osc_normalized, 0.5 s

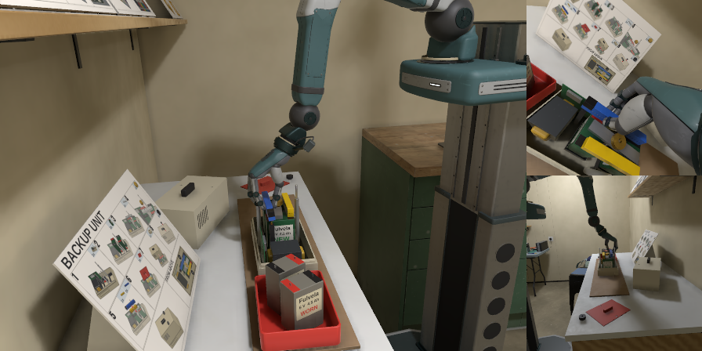R 567 58 152, -2 16 -99, 99 -14 -4, 10, tips 15 33 124, 21 58 126, 4 59 126. Camera 785 1007 587, -20 -92 -35, -97 23 -5

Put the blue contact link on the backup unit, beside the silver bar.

[0.003, 0.006, -0.061, 0.000, 0.000, 0.000, 1.00, 0.000, 0.000, 0.000, 0.000, 0.000, 0.000, 0.000, 0.000, 0.000]
